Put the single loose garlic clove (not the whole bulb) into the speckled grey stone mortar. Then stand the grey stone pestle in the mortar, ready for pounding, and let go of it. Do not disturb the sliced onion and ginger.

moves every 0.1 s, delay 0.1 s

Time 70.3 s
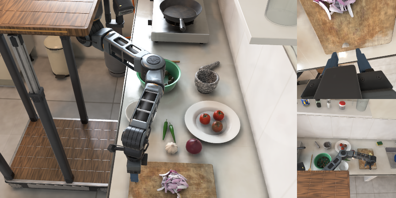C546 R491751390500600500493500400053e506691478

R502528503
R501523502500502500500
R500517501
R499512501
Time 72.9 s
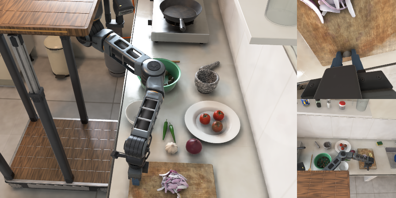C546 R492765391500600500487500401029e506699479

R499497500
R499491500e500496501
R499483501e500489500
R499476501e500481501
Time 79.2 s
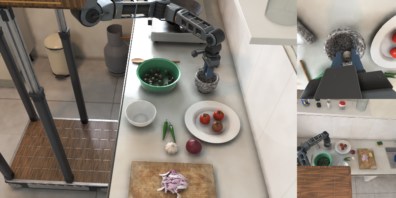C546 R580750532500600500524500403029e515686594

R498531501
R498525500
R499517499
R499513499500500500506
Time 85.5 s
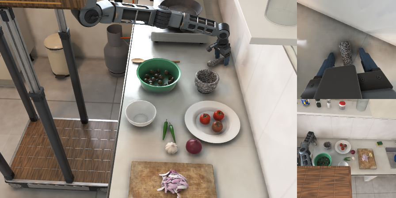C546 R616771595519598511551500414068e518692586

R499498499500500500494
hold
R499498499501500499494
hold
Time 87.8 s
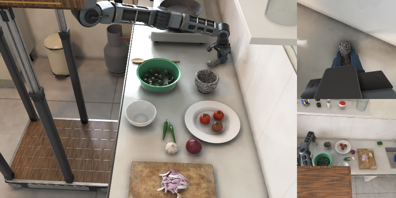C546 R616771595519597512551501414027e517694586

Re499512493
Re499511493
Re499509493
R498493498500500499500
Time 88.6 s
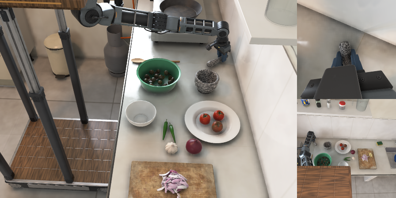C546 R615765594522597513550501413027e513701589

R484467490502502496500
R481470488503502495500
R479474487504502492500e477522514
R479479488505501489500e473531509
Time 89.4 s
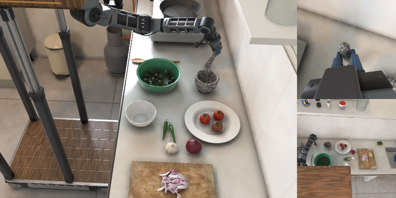C546 R602746585545586524546500411027e494715603

R490463465502507496500e505500495
R490460462501507498500e510493495
R490459460501507498500e513488496
R490462457501508498500e515488493
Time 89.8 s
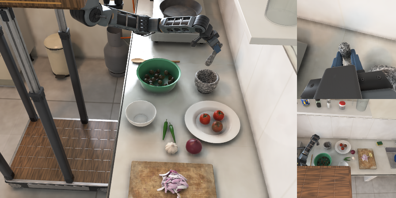C546 R598732572553582522538500408027e494715603

R490466455501508498500
R491473454500508499500e517484493
R492482455500508499500e518476497
R492490458500507500500e516472501
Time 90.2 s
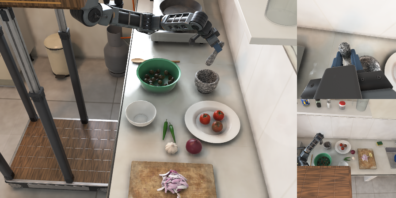C546 R594719553558580517528500404027e501709600

R493496462500506500500e515470502
R494501470500504500500e511479500
R495506478
R496506486500501501500
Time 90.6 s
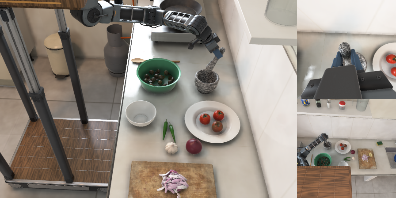C546 R592718538559580512520501402027e507698600

hold
R499498500500501500500
hold
hold
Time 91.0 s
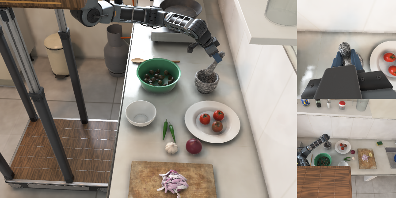C546 R591720535559580512518501402027e508698598

R500506500500500497500
R502521501500500494500
R503531501500500493500
R502533501500500495500e487523500
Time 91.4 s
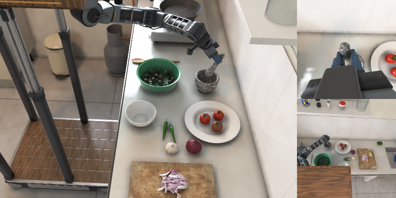C546 R592725535562578511518500402027e506701599

R501528501501500497500e490519498
R501522500
R501515499
R500510500
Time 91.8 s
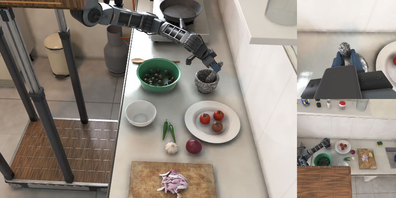C546 R593737535566574512518500402027e502709599

R499505500
R499501500
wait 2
R499502499500500500535
hold
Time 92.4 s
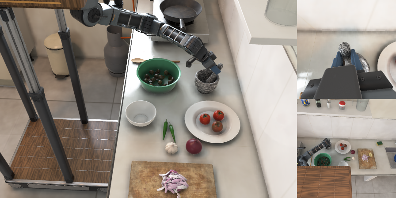C546 R594740536566574512518500402027e501710599

hold
hold
hold
hold
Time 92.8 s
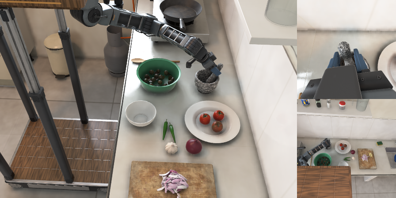C546 R594741535566574512518500402046e501711598

hold
hold
R496496500500500500507
R487488498
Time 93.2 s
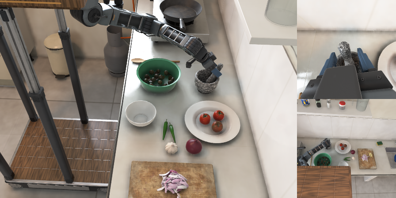C546 R594741535566574512518500402062e501711598

R478478496500500500518e496501504
R471469495e496503502
R468464495500500500526e496506499
R469462495e500501500
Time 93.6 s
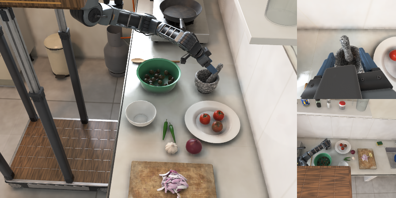C546 R584732534566574512518499402076e499711600

R473464496500500501514e504496499
R478468497e505497497
R483474498e504498496
R490485498
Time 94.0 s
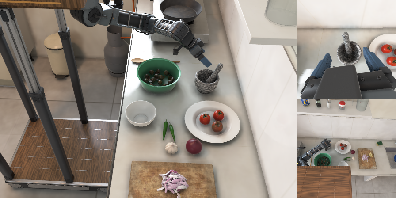C546 R574718533566574511518499402094e500711600

hold
hold
hold
hold
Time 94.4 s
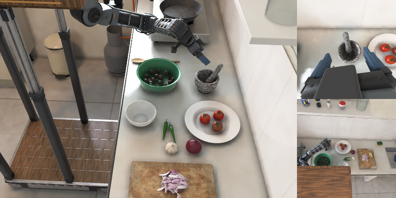C546 R572716532566575512518499402094e501710599

hold
hold
hold
hold
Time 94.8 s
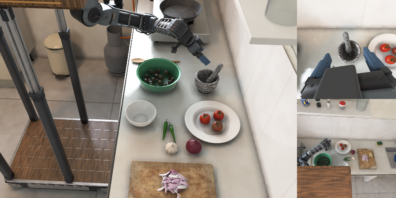C546 R572716532566575512518500402094e501710599

hold
hold
hold
hold
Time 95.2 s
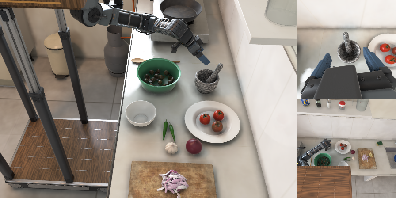C546 R572716532566575512518500402094e501710599

done
